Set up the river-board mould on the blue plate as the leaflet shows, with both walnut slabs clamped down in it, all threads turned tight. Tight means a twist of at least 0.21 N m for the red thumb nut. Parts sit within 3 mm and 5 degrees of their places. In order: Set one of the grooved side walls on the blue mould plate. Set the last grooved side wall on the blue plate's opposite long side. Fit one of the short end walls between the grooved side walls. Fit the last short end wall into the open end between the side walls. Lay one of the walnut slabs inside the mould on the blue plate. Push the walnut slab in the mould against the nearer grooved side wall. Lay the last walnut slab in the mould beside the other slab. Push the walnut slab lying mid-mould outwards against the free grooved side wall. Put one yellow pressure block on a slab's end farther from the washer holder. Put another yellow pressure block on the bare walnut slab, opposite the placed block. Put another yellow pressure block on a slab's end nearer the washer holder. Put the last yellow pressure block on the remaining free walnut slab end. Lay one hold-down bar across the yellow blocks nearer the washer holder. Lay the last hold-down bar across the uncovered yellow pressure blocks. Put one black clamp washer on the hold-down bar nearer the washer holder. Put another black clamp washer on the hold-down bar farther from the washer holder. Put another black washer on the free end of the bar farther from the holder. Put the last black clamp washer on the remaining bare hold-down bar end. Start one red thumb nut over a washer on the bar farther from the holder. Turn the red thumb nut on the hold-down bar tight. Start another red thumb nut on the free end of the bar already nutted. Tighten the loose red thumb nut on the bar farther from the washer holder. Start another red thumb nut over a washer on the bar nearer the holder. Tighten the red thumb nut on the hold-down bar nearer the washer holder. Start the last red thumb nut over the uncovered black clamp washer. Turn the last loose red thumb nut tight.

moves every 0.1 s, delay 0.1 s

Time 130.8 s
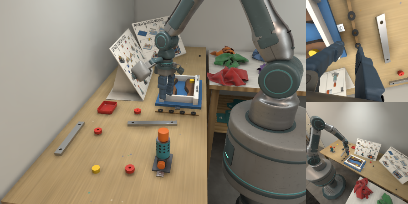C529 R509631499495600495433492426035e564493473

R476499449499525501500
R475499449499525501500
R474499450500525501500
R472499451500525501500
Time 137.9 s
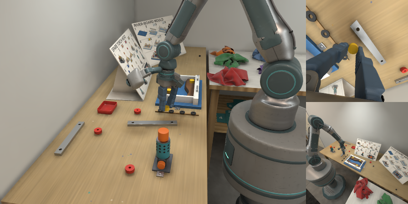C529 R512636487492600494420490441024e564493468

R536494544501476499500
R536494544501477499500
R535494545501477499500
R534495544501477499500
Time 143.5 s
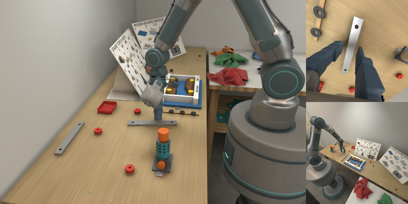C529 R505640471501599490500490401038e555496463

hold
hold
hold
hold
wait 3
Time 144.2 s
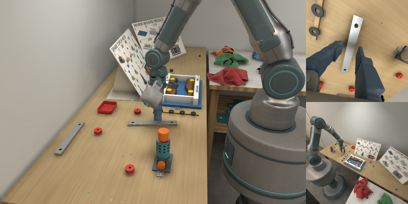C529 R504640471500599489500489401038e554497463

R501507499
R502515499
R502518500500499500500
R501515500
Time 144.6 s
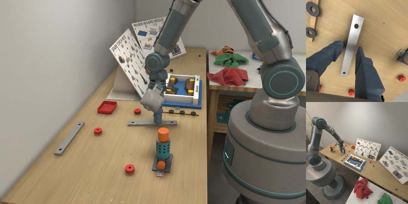C529 R504644470500599490500490401038e552498464

R501510501
R501506502
R501502502
R501500500500500500462
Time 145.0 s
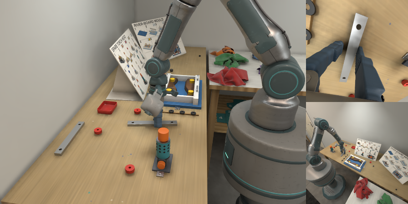C529 R505649471500599490501490401037e548501465

R501500500
hold
hold
hold
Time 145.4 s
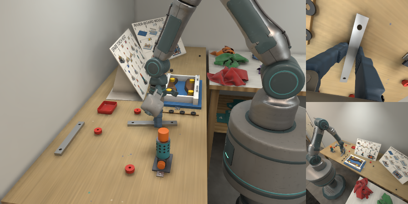C529 R505649471500599489501489401025e548501465

hold
R503491504
R507482511500501500500
R515478524500503500500
R522479535500504500500
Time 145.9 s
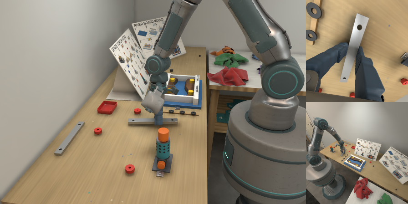C529 R506645473500599489500489401025e551499466

R525480542500504500500
R526480544501504500500
R526479545501504500500
R527479544501504499500
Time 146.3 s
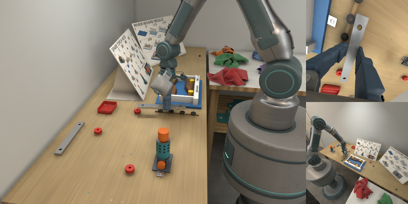C529 R516637491499599489494489401025e563494472

R527480544501504499500
R526480545501504499500
R527480545501504499500
R526480543501504500500
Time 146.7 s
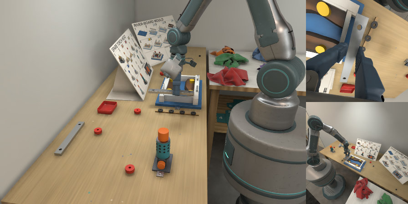C529 R527629510498599489488488401025e573491478

R523485537501503500500
R518492530501502499500
R510503517
R504511507501501500500
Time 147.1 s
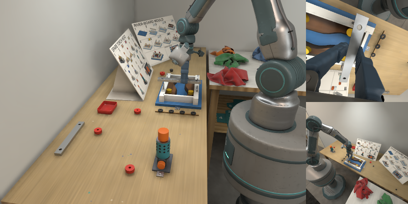C529 R537623527498599489484488402025e579491483

R502509501
R502503499501500500500
R501499499
hold
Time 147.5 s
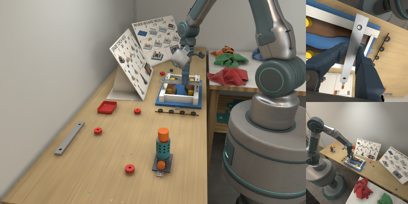C529 R538627529498599490483489402025e578492486

hold
hold
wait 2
R500500499
R500502499
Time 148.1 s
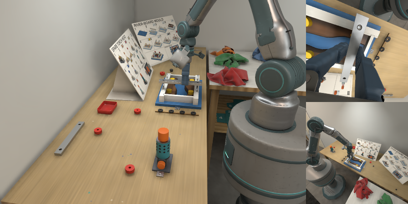C529 R538627529498599490483490402025e578492486

R501504499
R501506499
R501504499
hold
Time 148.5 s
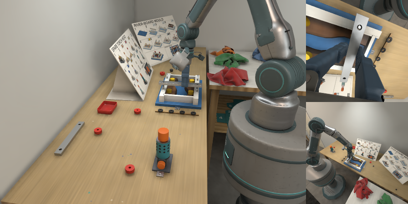C529 R538630529498599490483490402025e577493487

hold
R501508498
R501517499
R500515499
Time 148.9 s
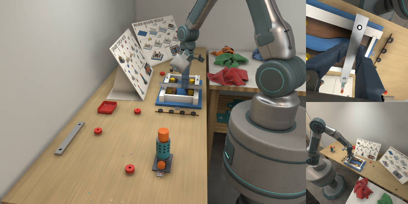C529 R538633529498599490483490402025e576494488

R500507499
R501502498
hold
hold
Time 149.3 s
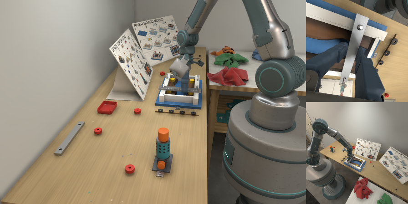C529 R538637529498599490483490402025e574496491

hold
R501499500500500500510
R501499500500501500508
hold
R501499499500500500500
hold
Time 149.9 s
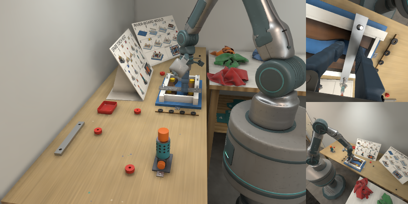C529 R538637529498599490482489402033e574497491

hold
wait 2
R499489497
R497480494500499500500
R488479488500495500500
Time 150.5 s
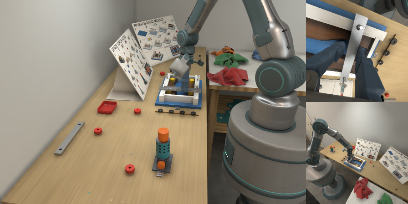C529 R537635529498599489482489402033e574496490

R477485483500490500504
R466493476500485500500
R459500470500482500506
R455503468500481500500
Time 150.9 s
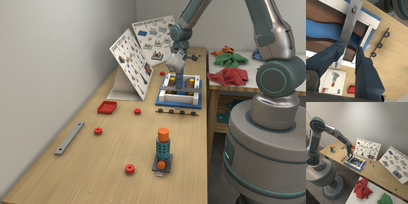C529 R528629522500599490496490401034e572494484

R454503468500481501500
R455503468499481501500
R455503467499481501505
R454504468499481501500
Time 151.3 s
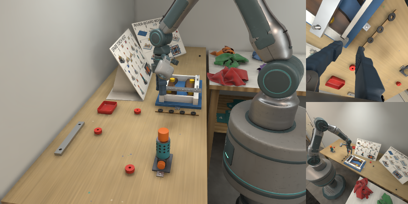C529 R508631508503599490525490404039e560498479

R455504468500481501500
R455503468500481501500
R455503468499481501504
R454503468499481501500
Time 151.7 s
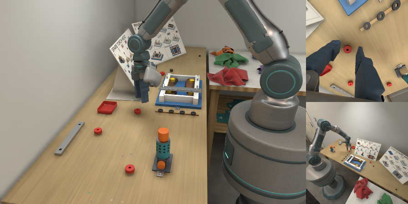C529 R488633494506599492552490415044e548504473

R454504468500481501503
R455504468500481501500
R455503468500481500500
R455503469500481500500
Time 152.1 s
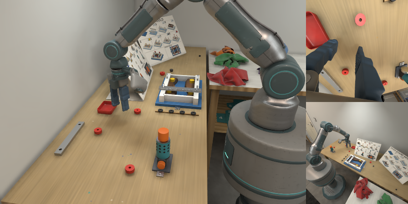C529 R467635480508599493574489434051e535513466

R455504469500481501504
R455504469499481501500
R455503469499481501500
R457503471500482501500
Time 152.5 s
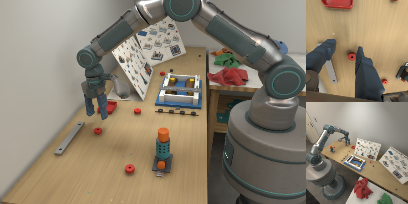C529 R447636466510599496590489458055e523527459

R461503473500484501503
R474505482500489501500
R487507491500494501500
R496504497
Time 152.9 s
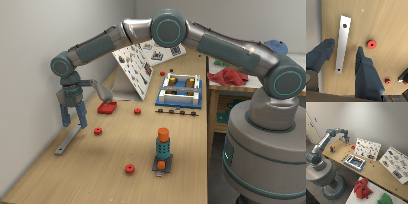C529 R430639455511599498597488481058e513544452

R499501499
R500499500500500501500
hold
hold
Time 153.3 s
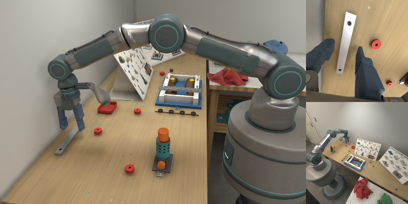C529 R429640454511599499598489483058e512546452

R502499501
hold
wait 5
R502498501
hold
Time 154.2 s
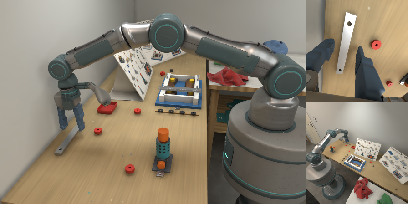C529 R429640454510599499598489483058e512546452

hold
R502499500
hold
R502500500
R501505500
R500511501
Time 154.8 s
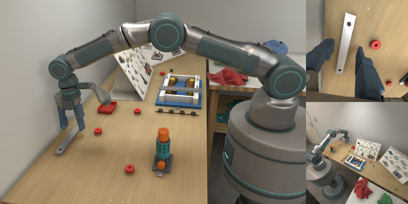C529 R429640455510599499598489483058e513546452

R500515501
R500515501
R501510500
R501505500
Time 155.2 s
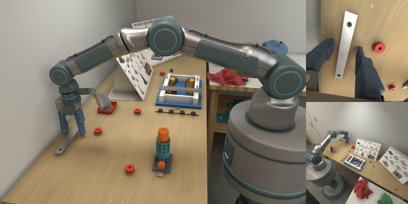C529 R429647455511599499598489483058e511550452

hold
hold
hold
R501499500499499500460
R501499500499499500460
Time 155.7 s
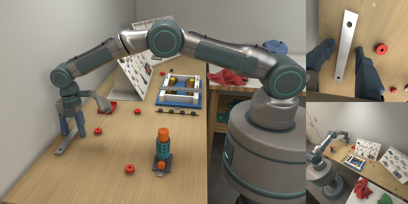C529 R428648455510599499598490483058e511550452

R502499500500500500460
R503500500501500500460
R501498500500500500474
R501498500
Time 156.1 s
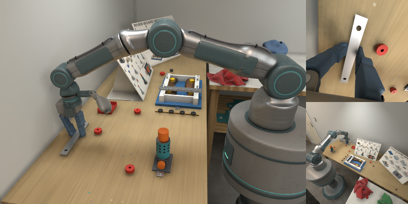C529 R429648455510599498598490484025e511550452

hold
hold
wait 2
R504487501
R508476504500502500500
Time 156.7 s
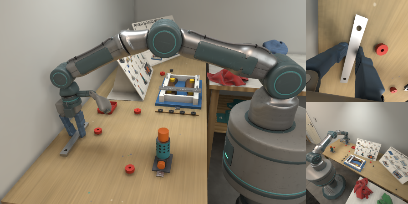C529 R428648455511599498598489483025e511551452

R519474512500506501500
R530480519500509500500
R539483524500511500500
R543485528500513499500
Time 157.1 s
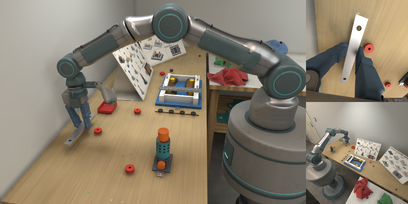C529 R436640460510600498597490476025e517537455

R545487530499514499500
R544487530499514499500
R544487530500514500500
R544488531500515500500
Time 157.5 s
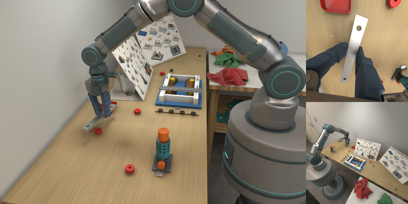C529 R455635472509599495589490456025e528520462

R543489532500515499500
R542489532500514499500
R541489533500514499500
R542490534500515499500
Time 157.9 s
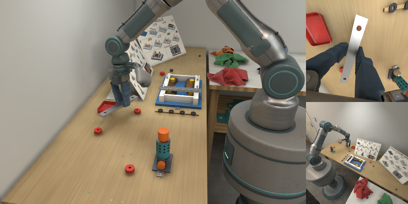C529 R473630486507599493577490438025e541508468

R541491534501515500500
R540491534501515500500
R540491535500515499500
R539493536500515499500
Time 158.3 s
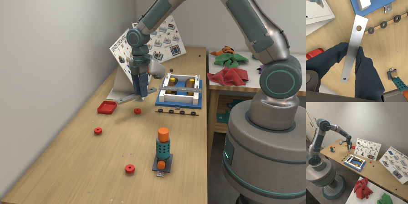C529 R491627501505599491561490421025e552501475

R539494537500515500500
R538494537501515500500
R538494537501516499500
R537495538501516499500
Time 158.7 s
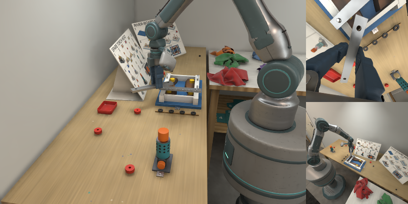C529 R508625518503599490541489410025e562498482

R536496539501515500500
R535496540500515500500
R534497541500516500500
R534498541501516499500
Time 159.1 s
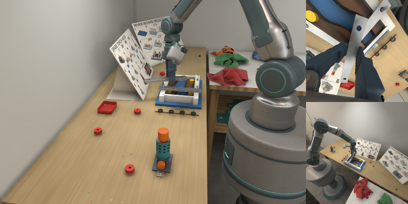C529 R524624535501599489518489402025e571497489

R534499541501516499500
R532499541501516500500
R528500538501514500500
R523501532501511500500
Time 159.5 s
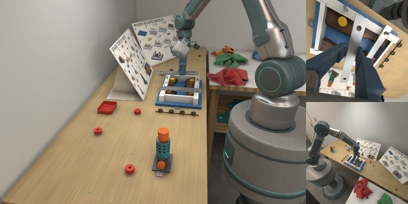C529 R538624554498599488494488401025e577500498

R515505520501507499500
R507508509501504500500
R502506502
hold
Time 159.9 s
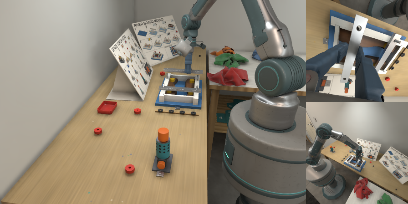C529 R545626564497599489481489402025e580503504

hold
hold
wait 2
R499498498
hold
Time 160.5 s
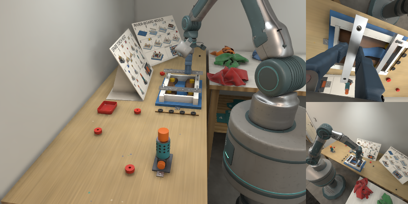C529 R545627564497599489481489402025e580503505

hold
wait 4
R500500498
R499502498
R499504498
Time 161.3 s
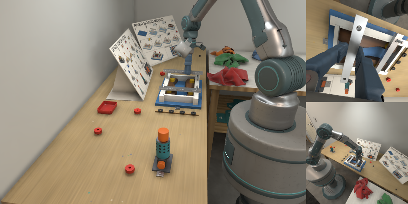C529 R545627563497599489481489402025e579503505

R500505499
R501503499
hold
hold
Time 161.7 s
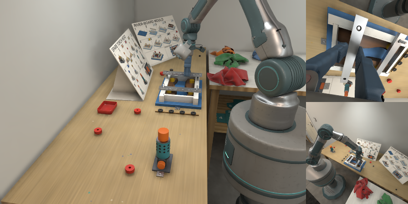C529 R544630563497599489481489402025e579504506

R501509499
R501518499
R501516499
R501506499
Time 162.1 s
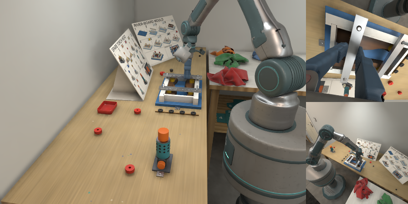C529 R544634563497599489481489402025e578506508

R501501498
hold
hold
hold
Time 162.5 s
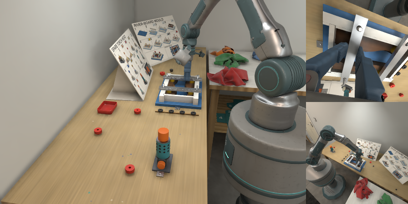C529 R544636563498599489481489402025e577507509

R500500499500500500510
R500500499500500500508
hold
hold
R501498499
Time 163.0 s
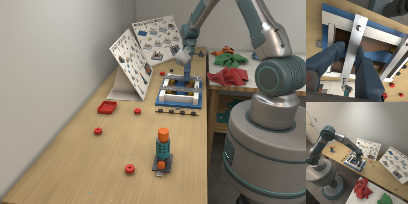C529 R544637563498599489481489402033e577507509

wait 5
R500489498
R499479495
R495473487
R489474477
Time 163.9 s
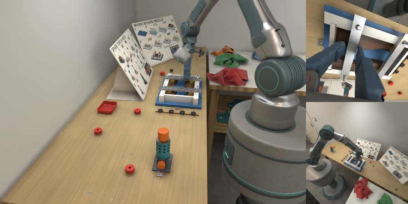C529 R544633562498599489481489402033e578505506

R481485465499500500500
R476497456498500500503
R473503452
R473503451498500501500
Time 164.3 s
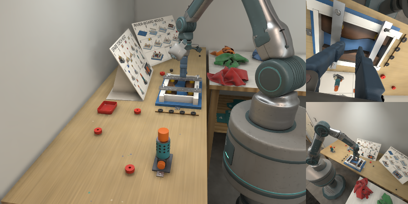C529 R536626548498599488481488402033e576499497

R473504450
R473504451498500501500
R473504451498499501500
R473504451
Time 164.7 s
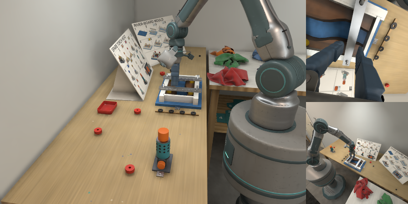C529 R524629527498599487481486403036e570497488

R473504451498500501500
R473504452
R477509457498500501500
R482514466
